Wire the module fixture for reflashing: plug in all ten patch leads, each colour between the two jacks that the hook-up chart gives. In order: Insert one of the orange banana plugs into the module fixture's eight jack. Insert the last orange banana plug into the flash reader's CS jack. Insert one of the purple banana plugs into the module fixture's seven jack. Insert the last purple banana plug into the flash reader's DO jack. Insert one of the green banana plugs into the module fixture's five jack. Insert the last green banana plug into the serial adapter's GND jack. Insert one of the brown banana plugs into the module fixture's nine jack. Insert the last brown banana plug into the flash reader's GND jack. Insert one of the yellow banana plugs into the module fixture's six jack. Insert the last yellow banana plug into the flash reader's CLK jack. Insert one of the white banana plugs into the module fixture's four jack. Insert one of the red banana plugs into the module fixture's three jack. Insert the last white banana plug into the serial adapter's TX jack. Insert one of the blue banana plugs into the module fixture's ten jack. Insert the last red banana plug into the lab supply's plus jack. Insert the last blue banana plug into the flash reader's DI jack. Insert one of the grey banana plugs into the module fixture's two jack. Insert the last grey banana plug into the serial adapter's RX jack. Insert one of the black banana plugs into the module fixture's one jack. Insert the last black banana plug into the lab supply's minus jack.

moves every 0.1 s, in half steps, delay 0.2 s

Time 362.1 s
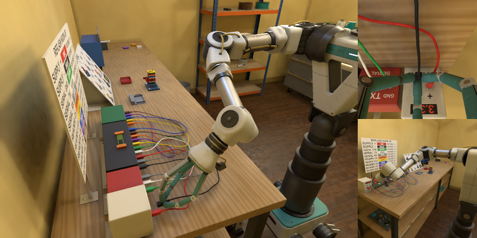C532 R486630350436573476497466406004t500490699i509508699m497502697e534551456

R499500498493506514500
R496498497495506513500
R494498496e503504492
R494498496
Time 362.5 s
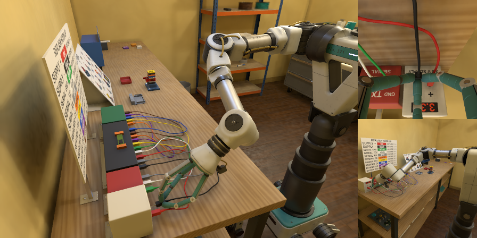C532 R486630350431568476496463407004t500490699i509508699m497502697e534552455

R491498495
R491498495
hold
Rt500510497i488490495m506496498
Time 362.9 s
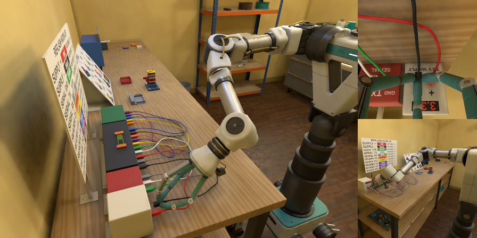C532 R484630349429566476496462408004t500490699i509508699m497502697e534553454

Rt500509497i489491495m505497498
Rt500510496i488490494m507496497
Rt500512496i486489494m508495497
Ri485489493m509495496
Rt500517493i479485490m515491493
R499500498t500518493i477485489m516490492
R496500497t500519493i477484489
R492500497t500518493m516490492
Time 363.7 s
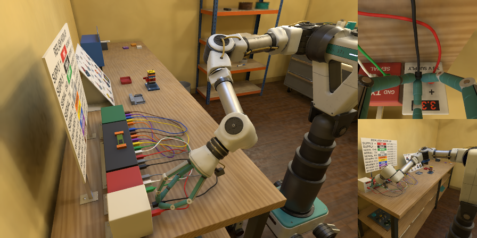C532 R484630349429566476496462408003t500491699i509508699m498502697e534553453

R488500494
R484500494
R486500493
hold
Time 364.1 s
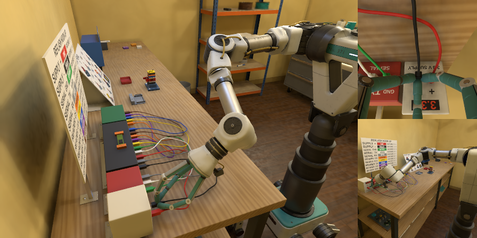C532 R482630349429566476496462408002t500491699i509508699m498502696e534553453

hold
Ri476486489m514492494
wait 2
R502502499500500504500t500510496i488493495m507496497
R509502500498500510500t500499500i500499500m501500500
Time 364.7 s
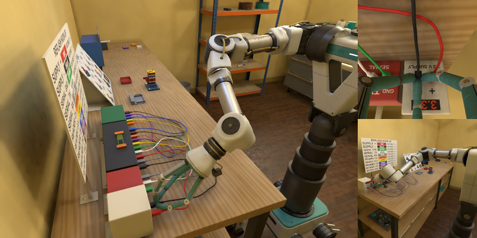C532 R482630349429566476496462408002t500491699i509507699m499501696e534553453

R517504503496498515500i501500500m499500500
R526504503493498519500t500499500i502501500m498501500
R530504503494498516500t500499500i502501500
R526502503495498513500e501510502
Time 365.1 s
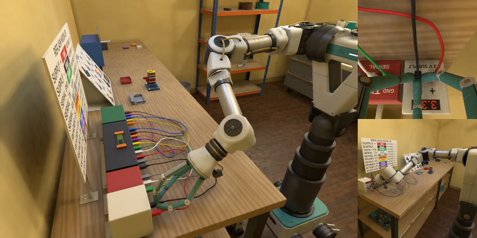C532 R482630349426563475498461408004t500488699i510508699m499501696e534554453

R519500502
R510498502498500505500i501499500m496502501
Rt500499500i502498500m494504502
R504498498m493504502
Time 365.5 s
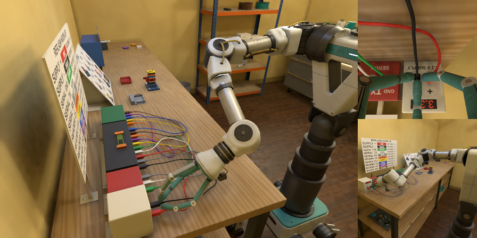C532 R485630349422557473502459409007t500487699i511509699m497502696e534556454

Rt500499500m495503502
Rm497502502
R502498499t500504500i497498500m502499501
Ri497498501
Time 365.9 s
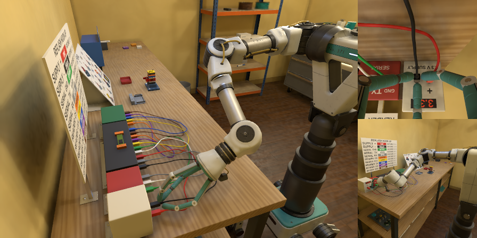C532 R486630349421556473502458409014t500486699i512507699m489506699e534556454

Rt500504500m504498500
Rt500504500i496498500m504498500
Rt500504500i495497499m504498500
Rt500499500i495497500m504497500
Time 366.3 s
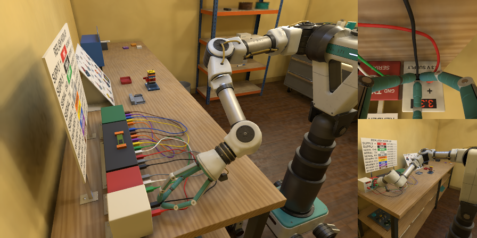C532 R486630349421556473502458409006t500491699i509505700m492505699e534556454

Ri500499500m504497500
Ri501500500m504497500
Rt500501500i497499499m501500500
Rt500505498i491495497m506497497
